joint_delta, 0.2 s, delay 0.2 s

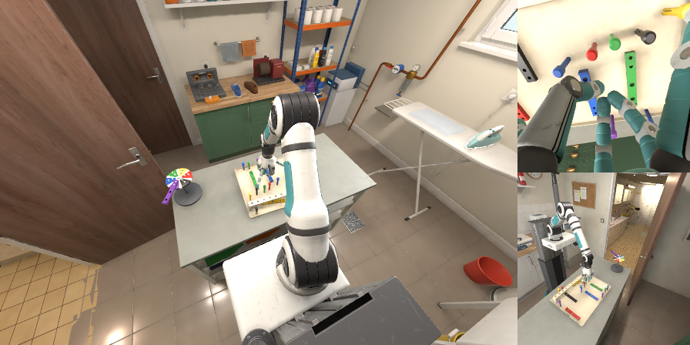R joints 15 42 102 1 36 -37, 581 -133 140, 0 1 -100, 93 37 0, 9, tips 0 -12 146, 113 -37 129, 8 10 147, -7 10 146, -112 -36 130. Torso joints 842. Base. Camera 13 157 933, 58 -25 -78, -39 -92 0

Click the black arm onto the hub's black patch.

R614569448496481474499t500500500i500501500m499500500r501500500l498499498 B500500500
